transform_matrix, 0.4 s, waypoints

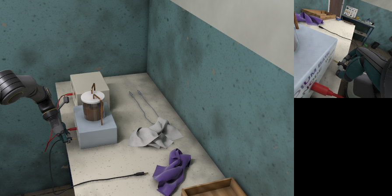R 457 259 25, 46 -5 -89, -11 -99 0, 3, tips 16 28 91, 15 48 92, 6 38 53. Base. Camera 406 -818 836, 29 82 -50, 95 -31 4
matrix: 0.883 -0.107 0.458 0.457 -0.095 -0.994 -0.049 0.259 0.461 -0.001 -0.888 0.025; gripper: 0.003; thumb: 0.016 0.028 0.091; index: 0.015 0.048 0.092; middle: 0.006 0.038 0.053
base: 0.000 0.000 0.000

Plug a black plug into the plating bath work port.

matrix: 0.925 -0.037 0.379 0.459 -0.035 -0.999 -0.012 0.258 0.379 -0.003 -0.925 0.027; gripper: 0.000; thumb: 0.017 0.031 0.090; index: 0.017 0.043 0.089
